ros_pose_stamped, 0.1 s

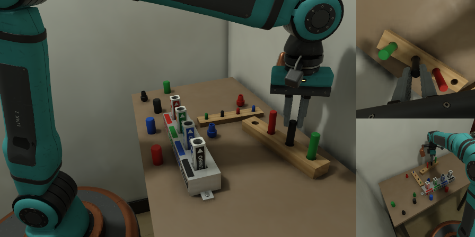R 669 -304 95, 0 0 -100, -75 66 0, 16. Camera 266 -667 402, 29 82 -49, 92 -38 -9
pose: {position: {x: 0.6690, y: -0.3036, z: 0.0952}, orientation: {x: -0.410, y: 0.912, z: 0.000, w: 0.000}}
gripper: {position: 0.0162}

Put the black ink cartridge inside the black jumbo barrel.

pose: {position: {x: 0.6659, y: -0.3039, z: 0.1216}, orientation: {x: -0.410, y: 0.912, z: 0.000, w: 0.000}}
gripper: {position: 0.0140}
